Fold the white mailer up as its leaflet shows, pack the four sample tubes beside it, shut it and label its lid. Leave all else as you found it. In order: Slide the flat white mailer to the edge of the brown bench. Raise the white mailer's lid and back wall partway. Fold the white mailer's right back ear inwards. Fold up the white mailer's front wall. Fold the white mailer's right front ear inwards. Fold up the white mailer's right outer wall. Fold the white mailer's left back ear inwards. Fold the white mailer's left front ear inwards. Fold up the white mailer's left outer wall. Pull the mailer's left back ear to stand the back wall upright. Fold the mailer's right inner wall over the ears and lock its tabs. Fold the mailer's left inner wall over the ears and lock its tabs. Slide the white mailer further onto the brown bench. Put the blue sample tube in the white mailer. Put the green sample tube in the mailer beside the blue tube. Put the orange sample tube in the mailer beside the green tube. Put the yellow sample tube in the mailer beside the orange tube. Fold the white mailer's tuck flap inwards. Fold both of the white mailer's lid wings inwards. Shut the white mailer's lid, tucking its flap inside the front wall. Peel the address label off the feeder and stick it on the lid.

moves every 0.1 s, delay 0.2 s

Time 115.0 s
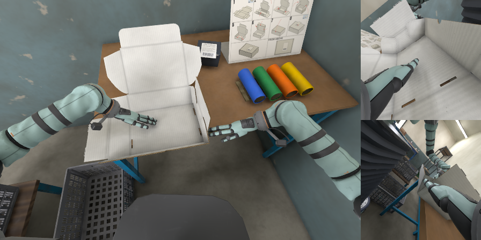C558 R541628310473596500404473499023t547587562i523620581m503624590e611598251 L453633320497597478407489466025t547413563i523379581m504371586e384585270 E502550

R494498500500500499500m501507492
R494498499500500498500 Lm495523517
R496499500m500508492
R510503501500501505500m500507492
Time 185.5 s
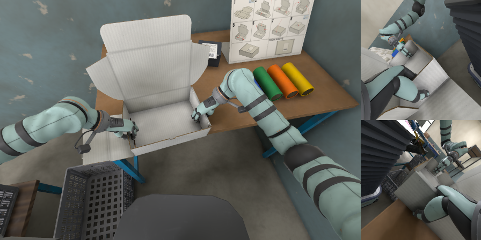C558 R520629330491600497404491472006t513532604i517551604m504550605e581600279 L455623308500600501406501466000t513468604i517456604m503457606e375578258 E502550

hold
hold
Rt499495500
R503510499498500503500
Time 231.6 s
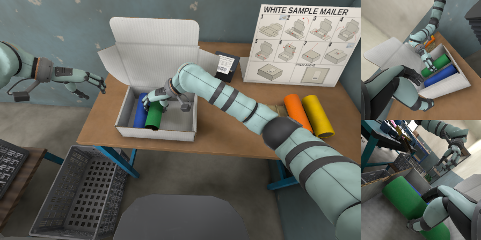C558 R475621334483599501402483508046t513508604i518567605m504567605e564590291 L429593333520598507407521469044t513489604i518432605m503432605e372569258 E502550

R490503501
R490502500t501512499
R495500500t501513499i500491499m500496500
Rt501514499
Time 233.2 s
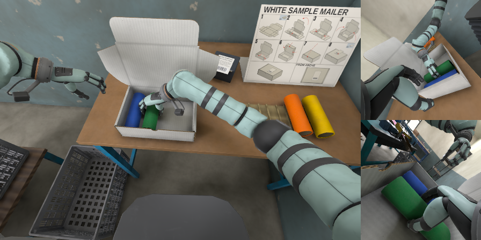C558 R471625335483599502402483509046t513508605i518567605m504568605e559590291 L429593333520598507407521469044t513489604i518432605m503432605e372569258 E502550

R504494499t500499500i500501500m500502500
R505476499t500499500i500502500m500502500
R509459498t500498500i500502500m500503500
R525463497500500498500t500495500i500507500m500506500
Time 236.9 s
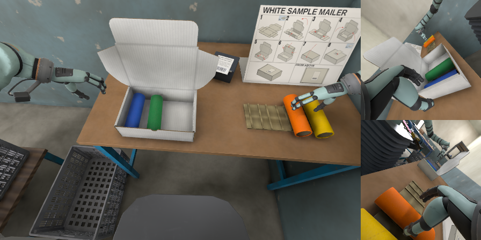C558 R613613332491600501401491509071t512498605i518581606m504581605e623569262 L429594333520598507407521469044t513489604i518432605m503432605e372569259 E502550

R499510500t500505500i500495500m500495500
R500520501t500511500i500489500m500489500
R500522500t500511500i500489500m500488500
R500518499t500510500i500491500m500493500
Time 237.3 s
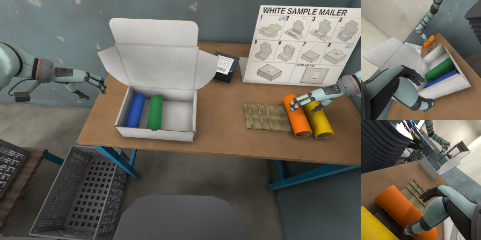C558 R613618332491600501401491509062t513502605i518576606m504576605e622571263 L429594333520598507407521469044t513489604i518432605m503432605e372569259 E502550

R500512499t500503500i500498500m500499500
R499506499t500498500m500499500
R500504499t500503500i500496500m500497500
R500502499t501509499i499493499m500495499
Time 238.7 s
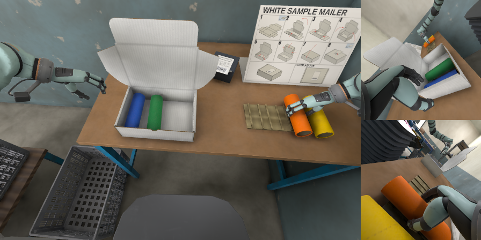C558 R613624332491600501401491509046t513509604i518568605m504568605e620574264 L429594333520598507407521469044t513489604i518432605m503432605e372569259 E502550

R499478499
R496461499
R477468498t500513499i500492499m500495499
R457484497
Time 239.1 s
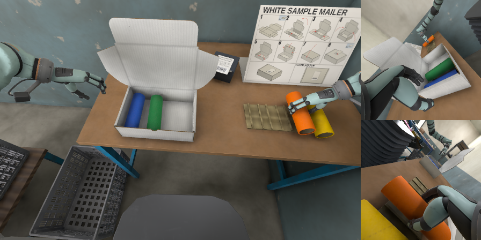C558 R612616332492600501401491509046t513509604i518568605m504568605e622571263 L429594333520598507407521469044t513489604i518432605m503432605e372569258 E502550

R448491497500500501500
R446492497
R446492497
R446493497t500515498i500492499
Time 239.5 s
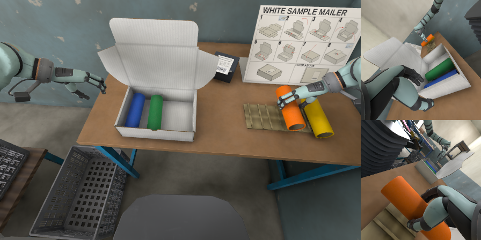C558 R589610332492600501401492509046t512509604i518567605m504568605e623571260 L429594333520598507407521469044t513489604i518432605m503432605e372569259 E502550

R447493497
R447492497
R446492497500500502500
R446492498
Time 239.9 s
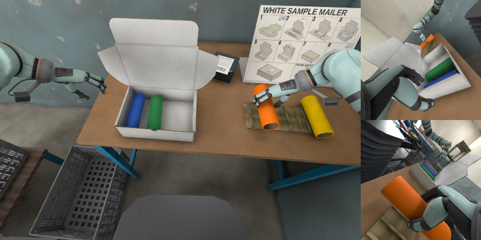C558 R566608331491600501401491509046t512509604i518568605m504568605e621574264 L429594333520598507407521469044t513489604i518432605m503432605e372569259 E502550

R447492498t501514498
R447492497
R447493497
R447493498
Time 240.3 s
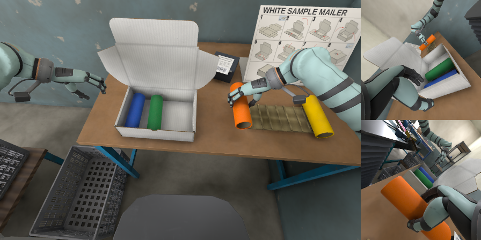C558 R542605330491600500401491509046t512509604i518568605m504568605e614577272 L429594333520598507407521469044t513489604i518432605m503432605e372569259 E502550

R448495500501500502500t501513499e470511523
R448498503501500504500
R448500504501500504500
R448500504501500504500
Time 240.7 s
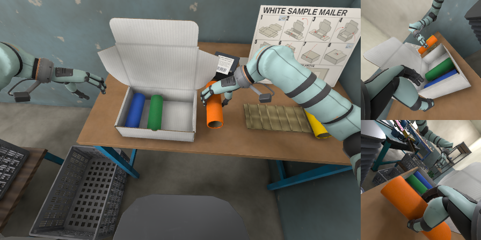C558 R519604331487599501401487509046t512509604i518567605m504568605e601580282 L429594333520598507407521469044t513489604i518432605m503432605e372569259 E502550

R448500504
R450502503501500503500t502514499
R461512502
R475524501
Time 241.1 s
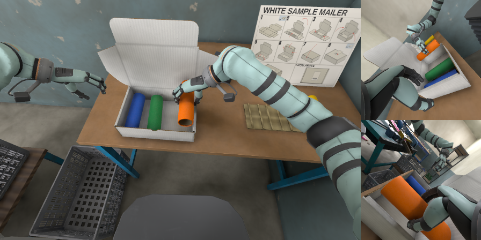C558 R499605333484599501402484509046t512509604i518567605m504568605e586583290 L429594333520598507407521469044t513489604i518432605m503432605e372569258 E502550

R485529501
R492528502
R496526501
R498524501
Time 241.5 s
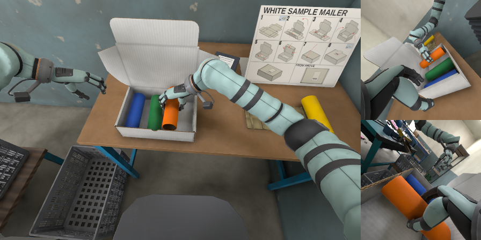C558 R490616334483599501402483508046t513509604i518567605m504568605e577589290 L429594333520598507407521469044t513489604i518432605m503432605e372569258 E502550

R493515501
R488507501
R486503501
R487502501
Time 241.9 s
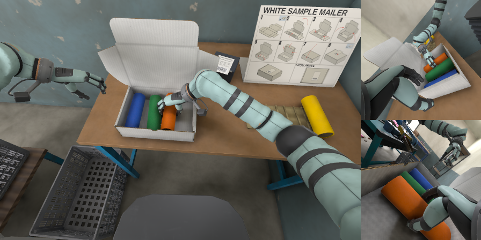C558 R487624335483599502402483508046t513509604i518567605m504568605e573592288 L429594333520598507407521469044t513489604i518432605m503432605e372569258 E502550

R492500500
hold
hold
hold
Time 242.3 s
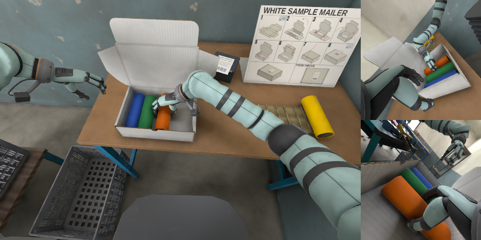C558 R483625335483599502402483509046t513509604i518567605m504568605e570592289 L429594333520598507407521469044t513489604i518432605m503432605e372569258 E502550

hold
hold
hold
R502498498
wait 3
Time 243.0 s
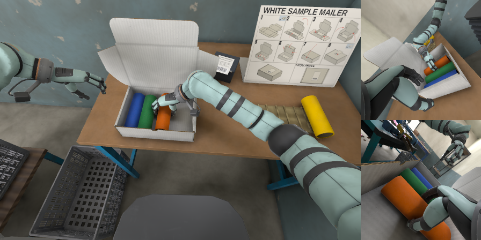C558 R483625335483599502402483509046t513509604i518567605m504568605e570592289 L429594333520598507407521469044t513489604i518432605m503432605e372569258 E502550

Rt500507500i500496500m500498500
R502498498t500501500i500499500m500499500
Rt500499500i500501500m500501500
R502494498t500499500i500502500m500502500
R503477498t500498500i500502500m500503500
R506461498t500498500i500503500m500503500e507486509
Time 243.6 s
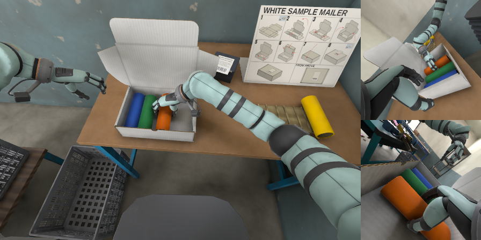C558 R484624335483599502402483509050t513507604i518569605m504569605e571592289 L429594333520598507407521469044t513489604i518432605m503432605e372569258 E502550

R520460497499500497500t500492500i500508500m500508500
R535468496499500493500t500491500i500510500m500510500
R545480496499500494500t500493500
R550490496499500497500
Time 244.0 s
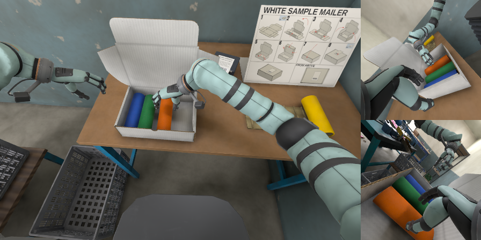C558 R490611334487599502401486509059t513502605i518574605m504575605e579584292 L429594333520598507407521469044t513489604i518432605m503432605e372569258 E502550

R553496497
R554499497i499501500
R553500497
R553500497500500499500
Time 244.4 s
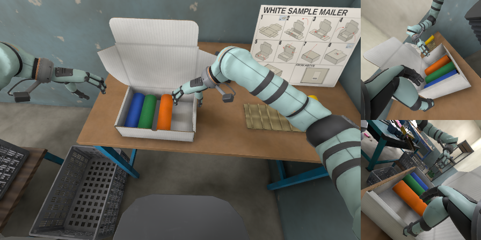C558 R511607333491600501401491509071t513497605i518580605m504581605e595581286 L429594333520598507407521469044t513489604i518432605m503432605e372569258 E502550

R554501498499500498500e528496479
R553502498499500497500
R553503498499500496500
R553502498499500496500
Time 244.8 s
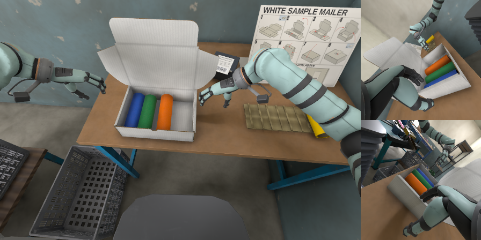C558 R534607332492600501401492509071t513497605i517581605m504581605e609579277 L429594333520598507407521469044t513489604i518432605m503432605e372569258 E502550

R552502498500500497500
R552502498500499497500
R552502498499500496500
R552501499499500496500
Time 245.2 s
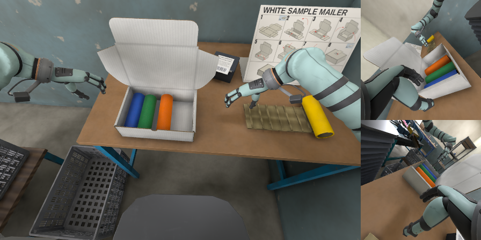C558 R557609331497600501400497509071t513497605i517581605m504581605e618574268 L429594333520598507407521469044t513489604i518432605m503432605e372569258 E502550

R552502498500500496500
R551502498500500496500
R551501498499500496500
R551501499500500496500
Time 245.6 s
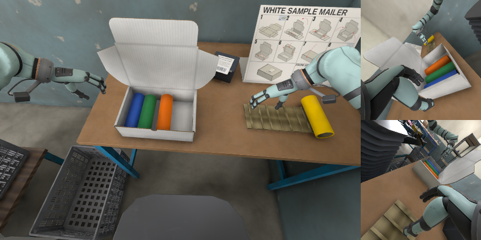C558 R581610331502600500400502509071t513497605i517581605m504581605e623569261 L429594333520598507407521469044t513489604i518432605m503432605e372569259 E502550

R551502498500500496500
R552502498499500496500
R551501498499500496500
R551501498500500495500
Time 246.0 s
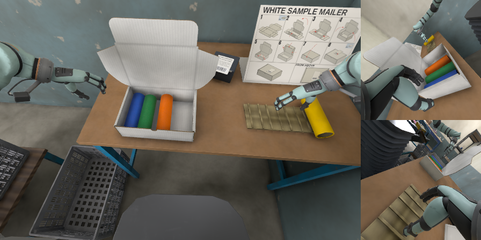C558 R606612331507600499401507509071t513497605i517581605m504581605e625566259 L429593333520598507407521469044t513489604i518432605m503432605e372569259 E502550

R551501498500500495500
R547502499500500496500
R528501499
R509499499500500498500
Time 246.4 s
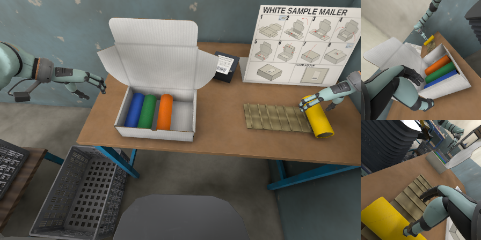C558 R626612330512599499401512509071t513497605i517581605m504581605e624564263 L429593333520598507407521469044t513489604i518432605m503432605e372569259 E502550

hold
hold
hold
hold
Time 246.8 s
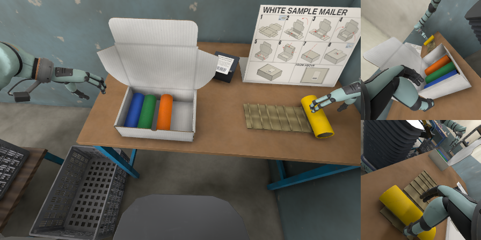C558 R631613330514599499401514509071t513497605i517581605m504581605e624563264 L429593333520598507407521469044t513489604i518432605m503432605e372569259 E502550

R498499499
hold
hold
hold
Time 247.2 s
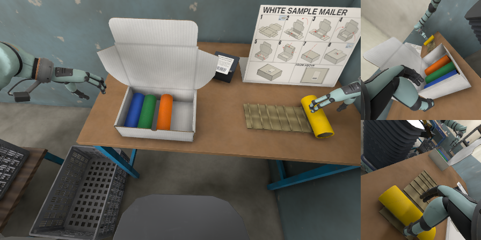C558 R631613330514599499401514509071t513497605i517581605m504581605e624564263 L429593333520598507407521469044t513489604i518432605m503432605e372569259 E502550

R499510500t500505500i500494500m500494500
R500521500t500511500i500489500m500489500
R500522499t500511500i500488500m500488500
R499518499t500510500i500495500m500495500
R500511499t500504500i500495500m500495500
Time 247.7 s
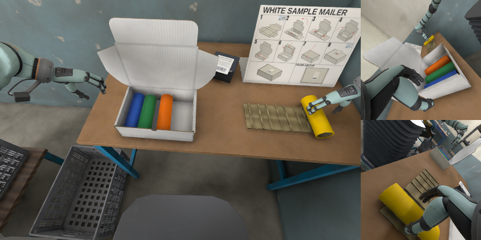C558 R631620330514599499401514509053t513506605i517571605m504572605e622567265 L429594333520598507407521469044t513489604i518432605m503432605e372569259 E502550

R500506499t500503500i501500500m499500500
R500503499i500497500m500498500
R500502499t500509500i500494500m500497500
Rt501514498i500491499m500495499
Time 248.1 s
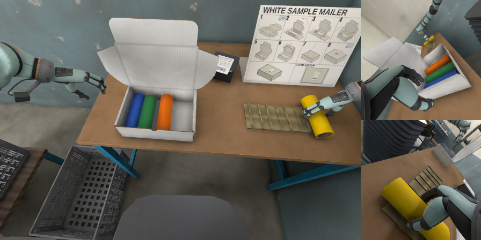C558 R631624330514599499401514509049t513508605i518570605m503570605e621569266 L429594333520598507407521469044t513489604i518432605m503432605e372569259 E502550

hold
Rt501515498i500491499m500495499
hold
R499498499
R499497499
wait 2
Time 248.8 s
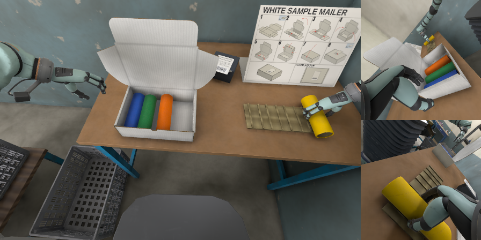C558 R631624330514599499401514509046t513510604i518568605m503569605e621569265 L429593333520598507407521469044t513489604i518432605m503432605e372569259 E502550

R500498498
hold
R500487499
R499467499
R487464499500500501500
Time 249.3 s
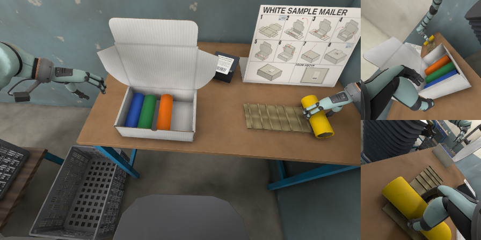C558 R631620330514599499401514509046t513510604i518568605m503569605e622568265 L429593333520598507407521469044t513489604i518432605m503432605e372569258 E502550

R467478498500500502500
R452490498500500504500
R447493498500500505500
R447493499500500505500
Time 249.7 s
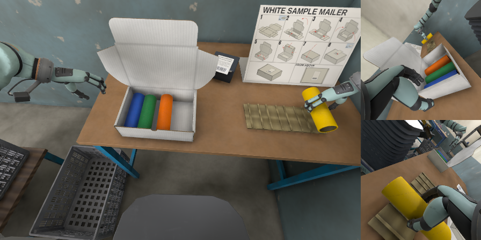C558 R616612330511599499401511508046t513510604i518568605m503569605e625565260 L429593333520598507407521469044t513489604i518432605m503432605e372569259 E502550

R447494499500500505500
R447494498501500504500
R447493498501500504500
R447493498500500505500
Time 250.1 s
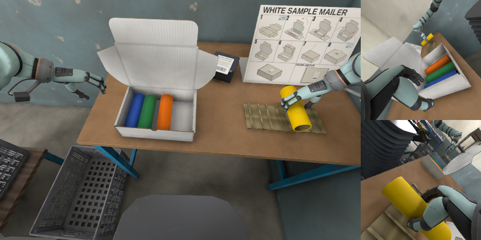C558 R595610330506600500401506508046t513510604i518568605m503569605e625567259 L429594333520598507407521469044t513489604i518432605m503432605e372569259 E502550

R447494499500501505500
R447494499501501505500
R447493499501500505500
R447494499500500505500
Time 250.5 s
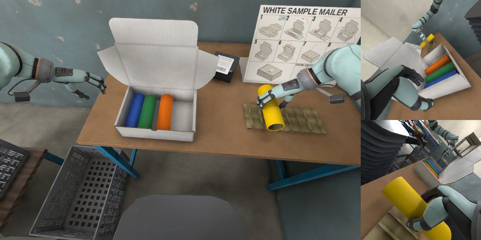C558 R572608330500600500400500509046t513510604i518568605m503569605e622570263 L429594333520598507407521469044t513489604i518432605m503432605e372569259 E502550

R447493499501500505500
R447493499501500504500
R447493499500500504500
R448494499
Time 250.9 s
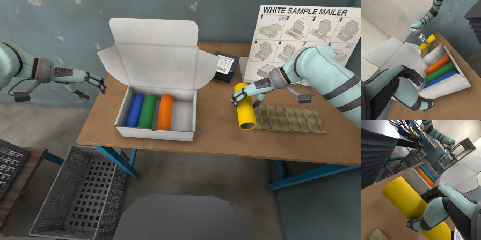C558 R549605330495600500401495509046t513510604i518568605m503569605e615574271 L429594333520598507407521469044t513489604i518432605m503432605e372569259 E502550

R448495499e471510525
R447497501501500497500
R446499502500500492500
R446499503499500490500
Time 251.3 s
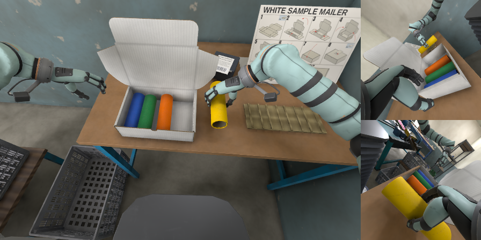C558 R526604330495600500401495509046t513510604i518568605m503569605e603577283 L429593333520598507407521469044t513489604i518432605m503432605e372569258 E502550

R446499503500500489500
R454508502500501492500
R468523502
R482532501501500500500
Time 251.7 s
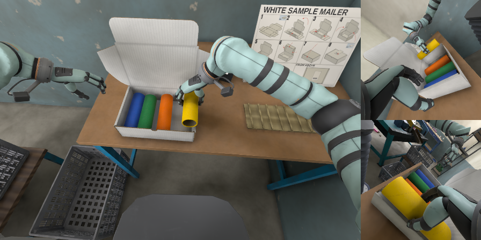C558 R502607332510599498401511509046t513510604i518568605m503569605e584573296 L429594333520598507407521469044t513489604i518432605m503432605e372569258 E502550

R494533501
R500530501
R502526502
R501518501
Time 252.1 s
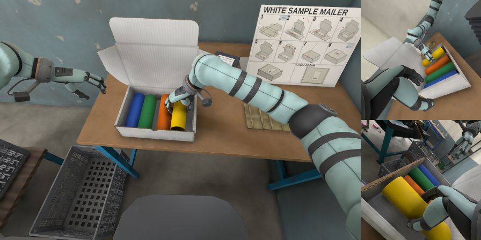C558 R498621333510599499401510509046t513509604i518568605m503568605e578581294 L429593333520598507407521469044t513489604i518432605m503432605e372569258 E502550

R501508500
hold
hold
hold
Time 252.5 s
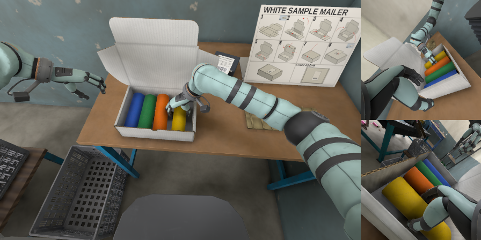C558 R498625333510599499401510509046t513510604i518568605m503568605e578583293 L429593333520598507407521469044t513489604i518432605m503432605e372569258 E502550

hold
R501498499i499491499m501495499
R502497499
hold
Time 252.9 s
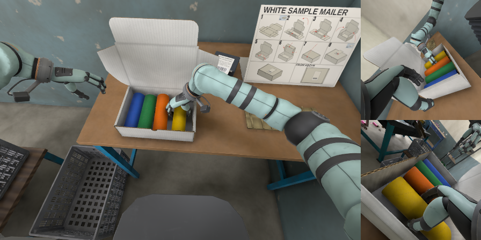C558 R498625333510599499401510509046t513509604i518568605m504568605e578583293 L429593333520598507407521469044t513489604i518432605m503432605e372569258 E502550

hold
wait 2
R501498499t500507500i499495500m500498500
R501497499t500499500i500499500m500499500
Ri500501500m500501500
